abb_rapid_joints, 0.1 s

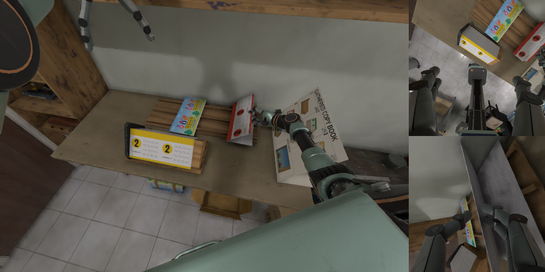R joints 18 34 55 93 -40 99, 660 -468 123, 83 29 -47, -40 -28 -87, 17, tips 0 -17 145, 12 17 146, -12 17 146. L joints 114 -18 2 8 -115 110, 622 40 589, 0 0 -100, 0 -100 0, 126, tips 0 75 145, 12 -74 147, -12 -74 147. Torso joints 857. Base. Camera 126 -25 771, 58 -19 -79, -31 -95 0
T_ROB_R: MoveAbsJ [18.2,34.2,54.6,92.7,-39.7,98.6], vmax, fine, tool0;
T_ROB_R: g_MoveTo 16.9;
T_ROB_R: Set_thumb [0.0,-17.3,144.9];
T_ROB_R: Set_index [11.5,16.6,146.1];
T_ROB_R: Set_middle [-11.5,16.8,146.4];
T_ROB_L: MoveAbsJ [114.4,-18.0,1.5,8.0,-114.8,109.9], vmax, fine, tool0;
T_ROB_L: g_MoveTo 126.1;
T_ROB_L: Set_thumb [0.0,75.1,145.4];
T_ROB_L: Set_index [11.5,-74.1,146.5];
T_ROB_L: Set_middle [-11.5,-74.1,146.5];
Set_torso [857.0];
Set_base [0.0,0.0,0.0];

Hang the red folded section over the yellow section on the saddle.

T_ROB_R: MoveAbsJ [19.0,32.9,52.5,93.0,-39.4,95.0], vmax, fine, tool0;
T_ROB_R: g_MoveTo 4.1;
T_ROB_R: Set_thumb [0.0,-8.3,142.7];
T_ROB_R: Set_index [11.5,10.7,144.7];
T_ROB_R: Set_middle [-11.5,9.7,144.8];
Set_base [0.0,0.3,0.0];
